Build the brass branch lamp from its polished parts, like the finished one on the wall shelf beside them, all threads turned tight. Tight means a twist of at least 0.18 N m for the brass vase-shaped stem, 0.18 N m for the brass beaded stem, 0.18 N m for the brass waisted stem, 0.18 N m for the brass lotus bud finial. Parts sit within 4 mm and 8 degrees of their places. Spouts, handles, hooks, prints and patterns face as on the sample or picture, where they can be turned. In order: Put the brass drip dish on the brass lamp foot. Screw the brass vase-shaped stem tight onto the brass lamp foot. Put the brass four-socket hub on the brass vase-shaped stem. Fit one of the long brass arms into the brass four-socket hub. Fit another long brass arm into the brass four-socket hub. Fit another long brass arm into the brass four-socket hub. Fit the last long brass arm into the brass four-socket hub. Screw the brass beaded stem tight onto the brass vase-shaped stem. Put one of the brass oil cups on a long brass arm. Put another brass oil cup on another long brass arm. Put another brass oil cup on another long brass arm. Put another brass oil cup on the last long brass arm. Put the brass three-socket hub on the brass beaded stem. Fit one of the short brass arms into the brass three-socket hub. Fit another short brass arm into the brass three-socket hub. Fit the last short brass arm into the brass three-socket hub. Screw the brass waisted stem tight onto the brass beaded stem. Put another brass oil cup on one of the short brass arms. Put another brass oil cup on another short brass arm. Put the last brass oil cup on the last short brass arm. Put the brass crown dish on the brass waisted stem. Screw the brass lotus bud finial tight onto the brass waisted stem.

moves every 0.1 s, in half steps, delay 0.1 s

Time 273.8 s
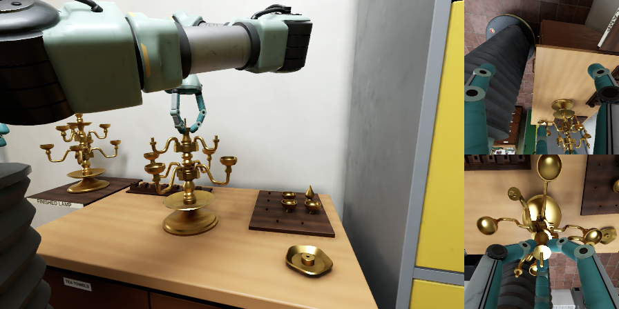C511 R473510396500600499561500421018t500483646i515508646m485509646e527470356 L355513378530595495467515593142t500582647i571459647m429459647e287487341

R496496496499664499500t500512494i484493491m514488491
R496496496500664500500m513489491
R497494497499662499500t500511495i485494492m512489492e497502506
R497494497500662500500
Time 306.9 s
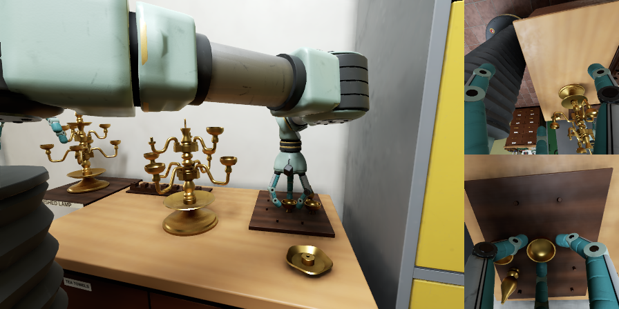C511 R545565402500600500432500573047t500468647i528516647m473515647e541494332 L384514387528595487493516599142t500582647i571459647m429459647e308487371

Rt500511497i486492495m513493495
Rt500516494i480488490m520488490
R497494497i482490492
R497486497t500513495i484491493m516490492
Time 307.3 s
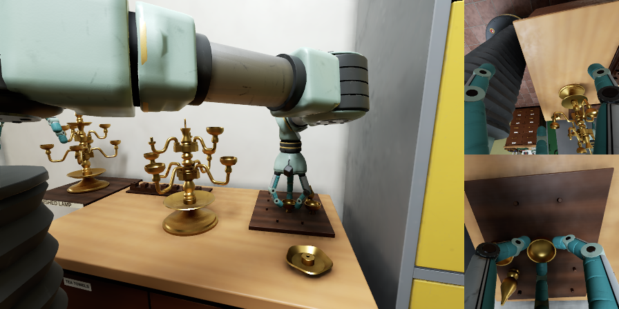C511 R545566402500600500432500573038t500473646i523513646m477514646e541494332 L384514387528595487493515599142t500582647i571459647m429459647e308487371

R493470498t500512496i486492494m514491494
R484450501t500511496i487493495m513492494
R462424506500498500500t500510496i488493495
R437400512m512493495
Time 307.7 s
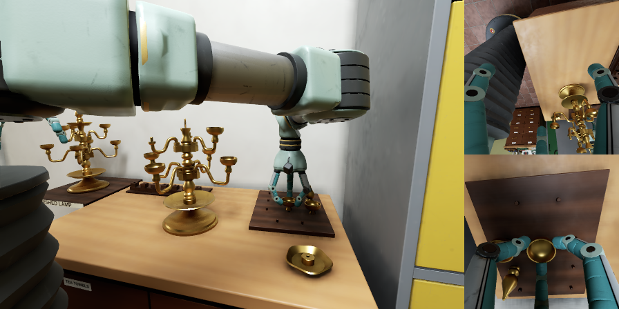C511 R545563402500600500432500573037t500473646i523513646m477513646e541493332 L384514387528595487493516599142t500582647i571459647m429459647e308487371

R406386519499496499500i489493495
R380378524
R364376527497496500500i488493495m512492495
R357376528497496500500
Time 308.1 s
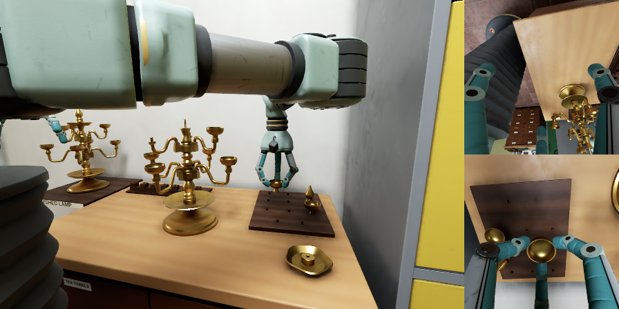C511 R533548405500600500431500572038t500472646i523513646m477513646e540487334 L384514387528595487493515599142t500582647i571459647m429459647e308487370

R355376528
R352376528497496500500
R352376528
R352376528497496500500
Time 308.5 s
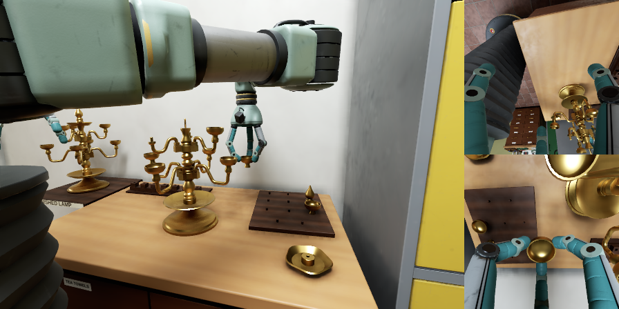C511 R512530410500600499430501571038t500472646i523513646m477513646e534479343 L384514387528595487493516599142t500582647i571459647m429459647e308487371

R352378528
R353380527497496500500
R359390527
R370404525
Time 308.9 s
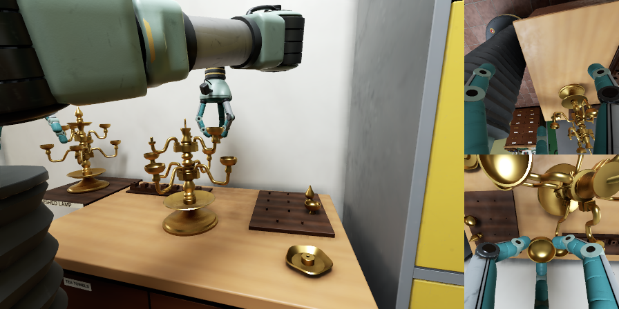C511 R491513414501600497429502570038t500472646i523513646m477513646e522469355 L384514387528595487493516599142t500582647i571459647m429459647e308487371

R395434518499498499500
R423464511
R456488505500498500500
R477500502
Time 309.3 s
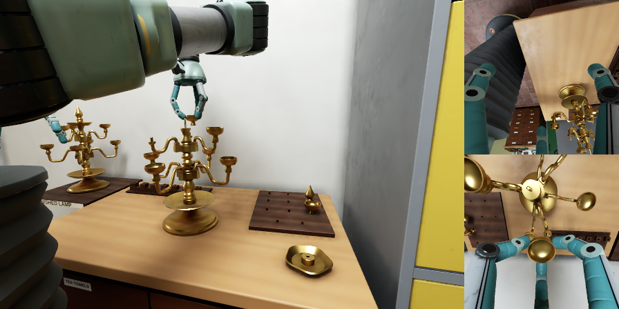C511 R473501418501600496428504569038t500472646i523513646m477513646e510460362 L384514387528595487493515599142t500582647i571459647m429459647e308487371

hold
R497502497
hold
hold
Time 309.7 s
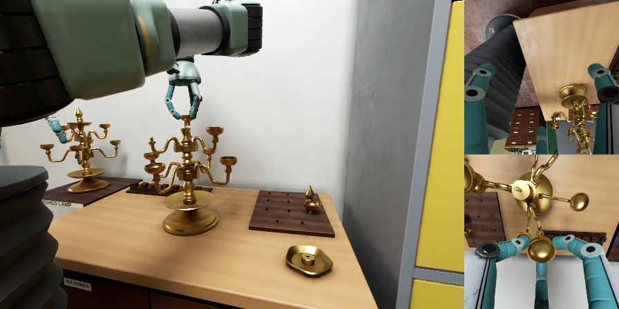C511 R471501419501600497427503569038t500472646i523513646m477513646e508461364 L384514387528595487493515599142t500582647i571459647m429459647e308487371

hold
hold
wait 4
R502500496t500511496m512491495
R502504496
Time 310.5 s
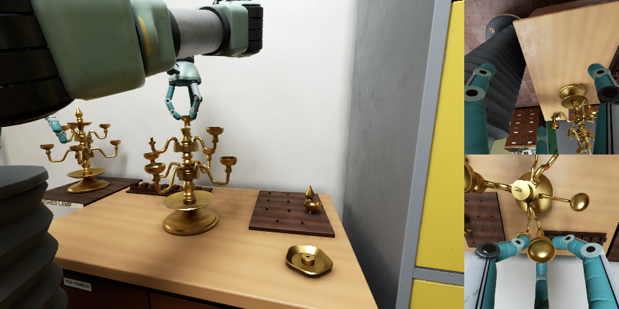C511 R471502419501600497427503569038t500472646i523513646m477513646e508461364 L384514387528595487493515599142t500582647i571459647m429459647e308487371

R504510496
R504516496
R504516496
R502516496
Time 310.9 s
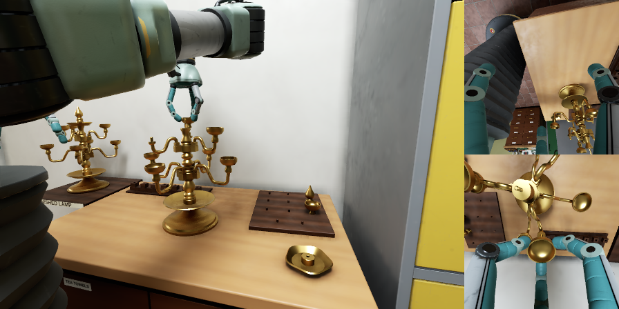C511 R471503418501600497427503569038t500472646i523513646m477513646e509462364 L384514387528595487493515599142t500582647i571459647m429459647e308487371

R499512496
R499512496
R499514496
R499516496
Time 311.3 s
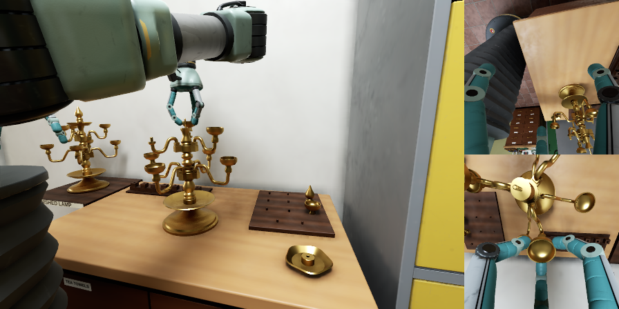C511 R472506418501600497427503569038t500472646i523513646m477513646e510464363 L384514387528595487493515599142t500582647i571459647m429459647e308487371

R499516496
R499514496i489492496m512492495
hold
hold
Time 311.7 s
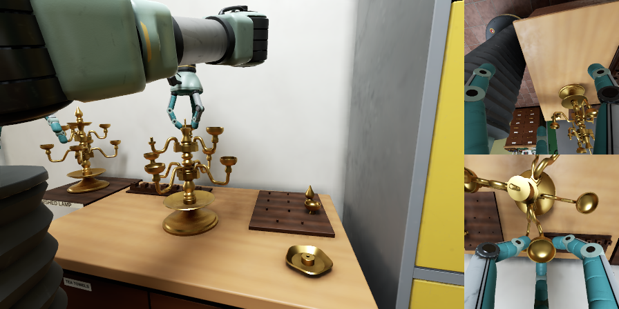C511 R472509418501600497427503569038t500472646i523513646m477513646e511466364 L384514387528595487493515599142t500582647i571459647m429459647e308487371

hold
Rt500510496i490493495m511492495
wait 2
R500498497t500505498i495497498m505496498
R499498496500498500500t500500501i500500501m501500500
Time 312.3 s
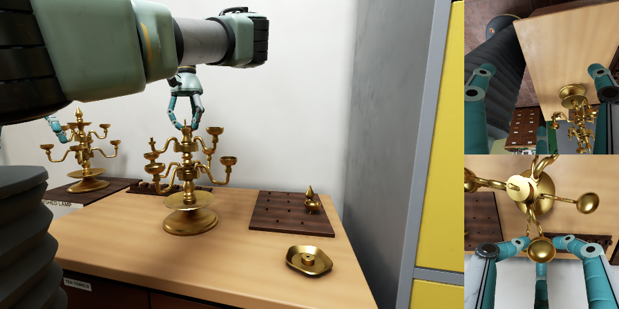C511 R472509418501600497427503569038t500472646i523513646m476513646e511466364 L384514387528595487493515599142t500582647i571459647m429459647e308487371

Rt500499500i501501500m499501500
Rt500497500i502501500m498501500
R500496497500500500500t500496500i503501500m497501500
R503490497t500500499i500499500m500499500
R512478495500500500500t500496500i505503500m496502500
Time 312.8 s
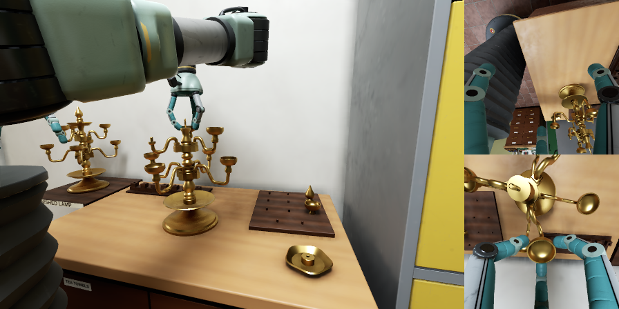C511 R472509418501600497427503568044t500469646i525515646m474515647e511466364 L384514387528595487493515599142t500582647i571459647m429459647e308487371

R527464491500496500500i505503500m496503500
R559462484500490500500
R592472475501482501500
R624502467501476501500t500499500
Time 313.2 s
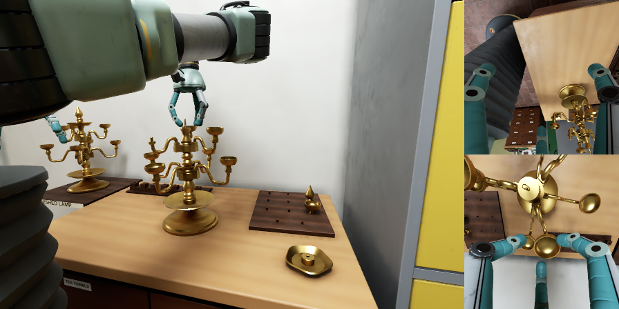C511 R475506418501600497426503567053t500466646i530517647m470517647e512464362 L384514387528595487493516599142t500582647i571459647m429459647e308487371

R646538463501472501500
R656572462501472501500
R659594462501472501500
R657606461501472501500
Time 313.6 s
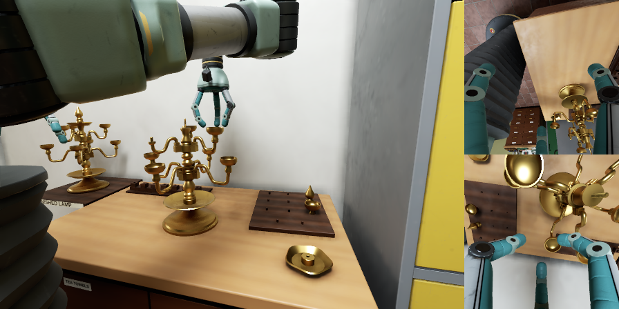C511 R495509413500600497418502557054t500465646i530518647m470517647e524466352 L384513387528595487493515599142t500582647i571459647m429459647e308487371

R654610461503470500500
R654610461501470499500
R654610461501470499500
R656610460501472499500
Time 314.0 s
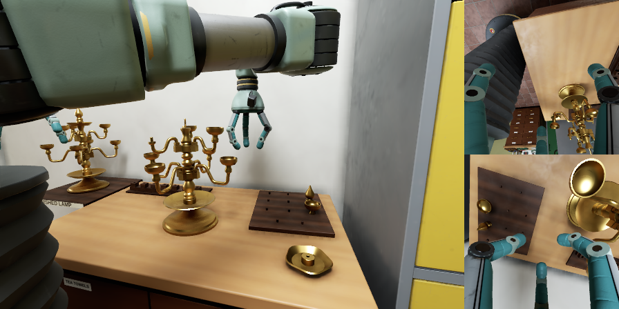C511 R518525408500600498410501544054t500465646i530518647m470517647e535475341 L384514387528595487493516599142t500582647i571459647m429459647e308487371

R656612460503472500500
R653610462503472500500
R646606463503472500500
R623594468501476499500
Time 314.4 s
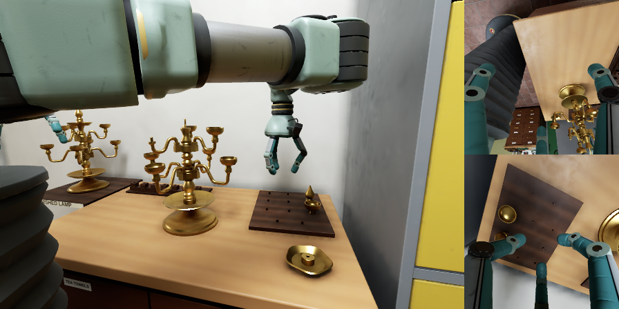C511 R542542403499600499405500530054t500465646i530518647m470517647e541483332 L384514387528595487493515599142t500582647i571459647m429459647e308487371

R599578474503482497500
R564554481503488497500
R536532489 L497498497
R514514492
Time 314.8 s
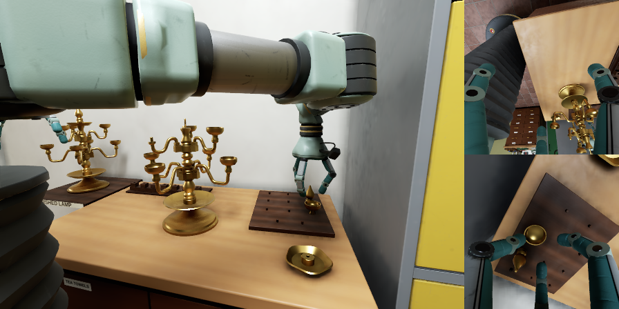C511 R559556399500600499402500519054t500465646i530518647m470517647e542489331 L384514387528595487493515599142t500582647i571459647m429459647e308487370

hold
R500498497500500500500
hold
hold
